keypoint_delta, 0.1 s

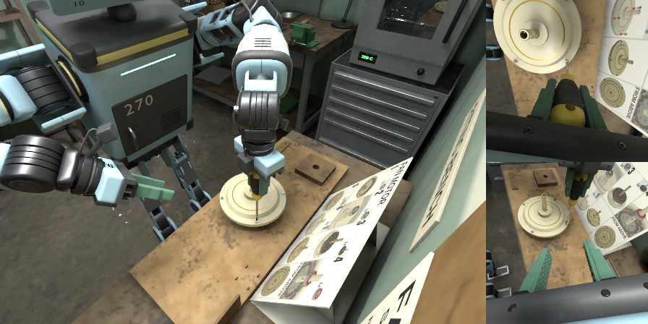R -170 406 344, 73 63 28, 57 -34 -75, 46. L 25 475 411, 1 100 0, 60 0 -80, 31. Base. Camera 694, -1 69 72, 100 2 0

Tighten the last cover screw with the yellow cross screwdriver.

R500500500 L500506500481500525519500475 B500500500
